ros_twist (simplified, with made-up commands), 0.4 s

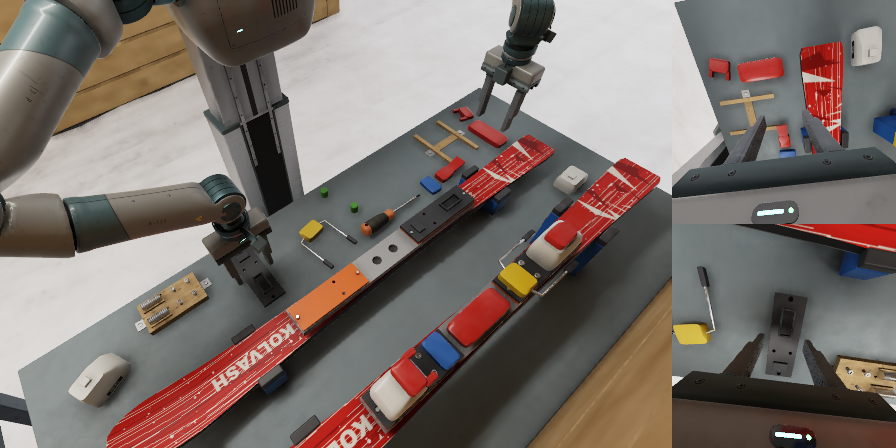R 359 -274 33, 0 1 -100, 1 -100 -1, 72. L 448 434 146, 0 0 -100, 100 0 0, 68. Base. Camera 833 -361 801, -48 33 -81, 62 78 -4

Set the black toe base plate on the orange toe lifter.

right_twist: {linear: {x: -0.001, y: 0.002, z: -0.026}, angular: {x: -0.01, y: 0.00, z: -0.02}}
right_gripper: {position: 0.072}
left_twist: {linear: {x: 0.000, y: 0.000, z: 0.000}, angular: {x: 0.00, y: 0.00, z: 0.00}}
left_gripper: {position: 0.068}
cmd_vel: {linear: {x: 0.000, y: 0.000}, angular: {z: 0.000}}
